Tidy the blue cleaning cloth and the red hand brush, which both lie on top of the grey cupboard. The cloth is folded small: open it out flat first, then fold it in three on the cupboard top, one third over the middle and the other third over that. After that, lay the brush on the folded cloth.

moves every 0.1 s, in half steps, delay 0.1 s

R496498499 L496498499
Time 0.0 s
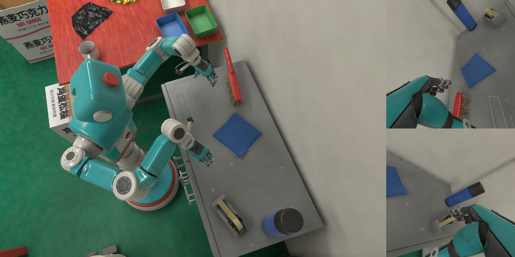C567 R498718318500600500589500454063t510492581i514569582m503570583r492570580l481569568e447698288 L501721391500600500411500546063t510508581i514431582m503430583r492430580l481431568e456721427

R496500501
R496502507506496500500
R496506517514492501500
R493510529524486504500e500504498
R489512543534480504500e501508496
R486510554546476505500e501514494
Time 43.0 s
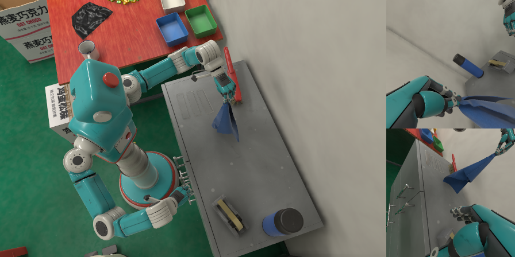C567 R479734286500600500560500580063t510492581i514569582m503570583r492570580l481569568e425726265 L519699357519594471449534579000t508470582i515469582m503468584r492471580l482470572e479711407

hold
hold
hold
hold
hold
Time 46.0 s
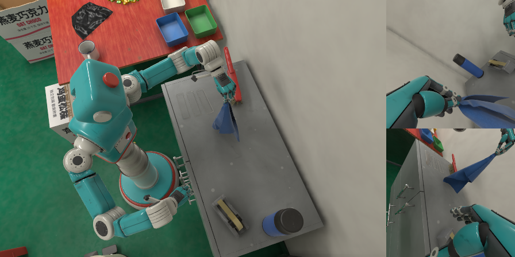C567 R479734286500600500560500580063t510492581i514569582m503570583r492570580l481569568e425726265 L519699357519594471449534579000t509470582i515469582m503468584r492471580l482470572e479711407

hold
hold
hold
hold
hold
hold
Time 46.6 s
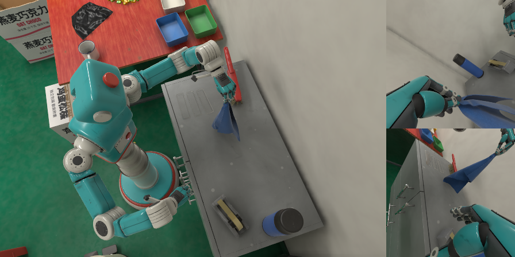C567 R479734286500600500560500580063t510492581i514569582m503570583r492570580l481569568e425726265 L519699357519594471449534579000t509470582i515469582m503468584r492471580l482470572e479711407

hold
hold
hold
hold
hold
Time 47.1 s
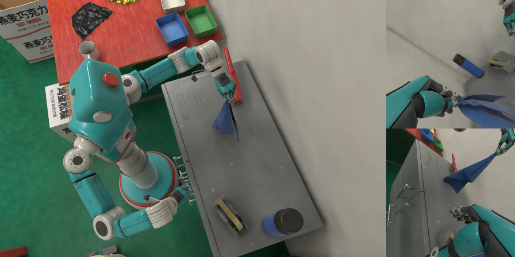C567 R479734286500600500560500580063t510492581i514569582m503570583r492570580l481569568e425726265 L519699357519594471449534579000t509470582i515469582m503468584r492471580l482470572e479711407

hold
hold
hold
hold
hold
hold
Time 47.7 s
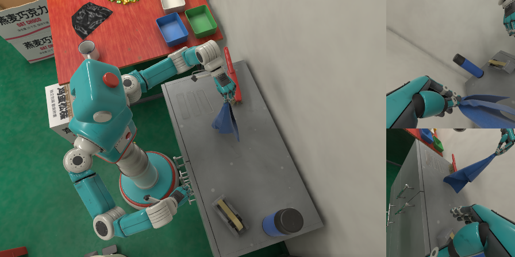C567 R479734286500600500560500580063t510492581i514569582m503570583r492570580l481569568e425726265 L519699357519594471449534579000t509470582i515470582m503468584r492471580l482470572e479711407

hold
hold
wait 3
R500496506509512496500t500505501i500495501m500495500r500495500l500496502 L497498497500498500500
R507494514518524492500 L496498493500494500500
R508492518523530491500t500506500i500494500m500495500r500495500 L496498491500492500500
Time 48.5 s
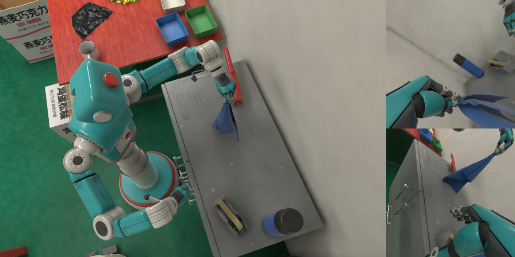C567 R479734286501600502563498578063t510493582i514568582m503569583r492569580l481568568e425726265 L519699356519594471449534579000t509470582i515470582m503468584r492471580l482470572e480711407

R508492518523530489500t500504501i500498500m500499500r500497500l500498501 L496498491500492500500
R508492518523530489500t500518501i500491501m500495500 L498498493500492500500
R508494518523530489500t500501500i500500499m500498500 L498500493500492500500
R508494518523530491500t500497499i500501500 L498500493500492500500
R508492518523530491500i500504499 L496498491498494500500
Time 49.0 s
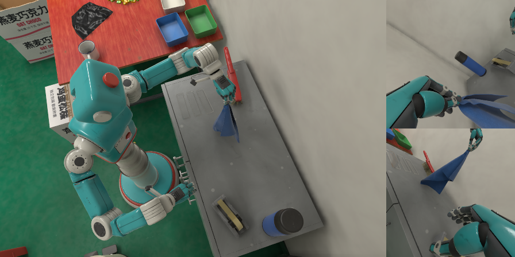C567 R482732291511597520579479558046t510506584i514560584m503563583r492564580l481564570e422732265 L519698355520594473443534575000t509470582i515470582m503468584r492471580l482470572e480710406

R508492518523530489500 L496498491500494500500
R508494518523530489500 L498498491500492500500
R506494518523530491500 L498498493500492500500
R506494518523530491500 L498500493500492498500
R507494520521528489500 L498500493500492498500
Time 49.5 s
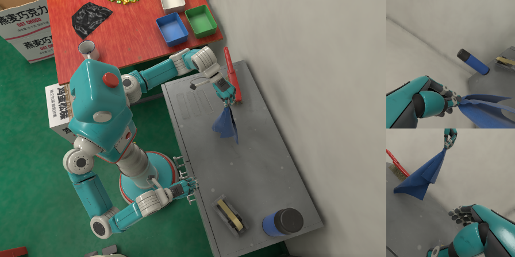C567 R486730297528589535589462524054t510499582i514563583m503563583r492563580l481564570e419737267 L519698352522594474438534571000t509470582i515470582m502468584r492471580l482470572e481710404

R509494521521528489500 L496498491500494500500
R508494518523530491500 L496498491500494500500
R508494518523530491500 L498500491500492500500
R510496519523530491500 L498498493500492500500
R509496521523530491500 L498498493500492500500
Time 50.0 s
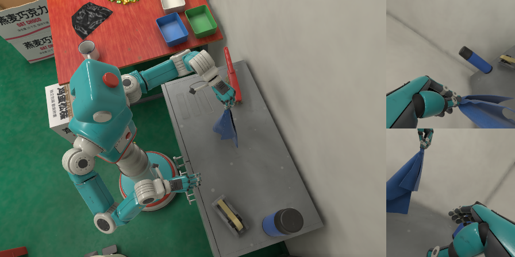C567 R489729302547578542587452491054t510499582i514563583m503563583r492563580l481564570e419744271 L520699350524594476433534566000t509470582i514470582m502469584r492471580l482470572e482710403

R513496522527528492500 L498498493500492500500
R516496525529524493500 L496498491500494500500
R518500525530524495500 L496498491500494500500
R518500525530524495500 L496500491500492500500
R518500525530524495500e518516544 L498500493500492498500
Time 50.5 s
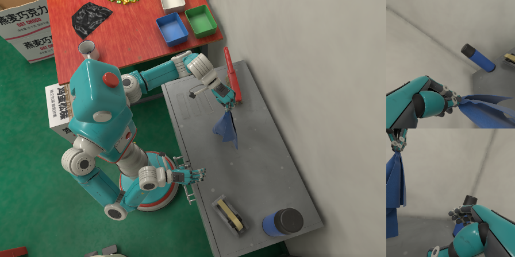C567 R494728309562563546578453459054t510499582i514563583m503563583r492563580l481564570e423752283 L520698348525594477429534562000t509470582i514470582m502469584r492471580l482470572e482709401

R518500525530522495500e517506529 L498498491500492500500
R521500524531522493500e519500523 L496498491500492500500
R521500524531524493500e519498523 L496498491500494500500
R520500526530524495500e520496526 L498498491500494500500
R520500526530522495500e522494526 L498498491500492500500
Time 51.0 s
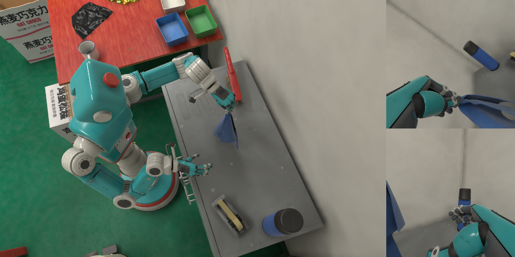C567 R500728316575547547564466432054t510499582i514563583m503563583r492563580l481564570e428754292 L520699346527594479425534557000t509470582i514470582m503469583r492471580l482470572e483709399

R520500526530522495500e524492527 L496498491500492500500
R518500525530524495500e527488525 L496498493500492498500
R518500525530524495500e527484525 L496498493499492498500
R519500523528522495500e527482523 L496500491500494500500t504479489
R511498515517514496500e519488515 L498500493500496500500
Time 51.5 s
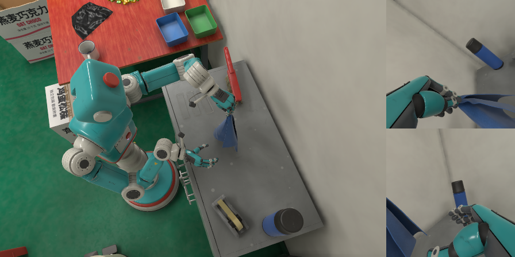C567 R507728323586531540546485413054t510499582i514563583m503563583r492563580l481564570e434752299 L520698345529594481421534551000t509469582i514471582m503471583r492471580l482470572e484708397

hold
hold
hold
L496498501
hold
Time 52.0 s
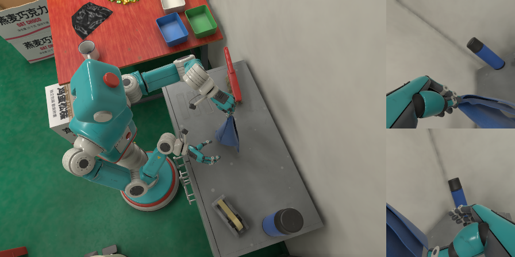C567 R509727324589527537541491409054t510499582i514563583m503563583r492563580l481564570e436750301 L520699344529594482420534550000t509469582i514471582m503471583r492471580l482470572e484708396

L496498501
hold
hold
hold
hold
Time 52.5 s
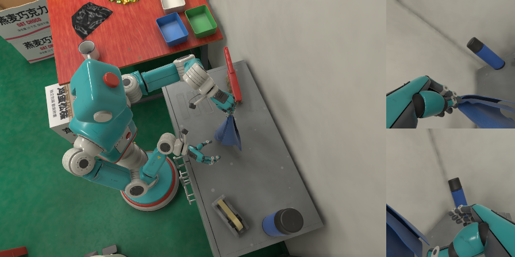C567 R509727324589527537541491409054t510499582i514563583m503563583r492563580l481564570e436750301 L520698344529594481420534550000t509468582i514471582m503471583r492471580l482470572e484708396

hold
hold
hold
hold
hold
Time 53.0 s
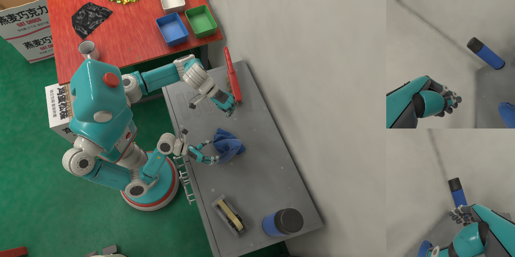C567 R509727324589527537541491409054t510499582i514563583m503563583r492563580l481564570e436750301 L520698344529594482420534550000t509466581i514471581m503471583r492471580l482470572e484708396

Lt501504501i500497501m500498500r500497500l500497500
hold
Lr500497500
Lt501497499i500502500m500501499
Lt500499499m500501499
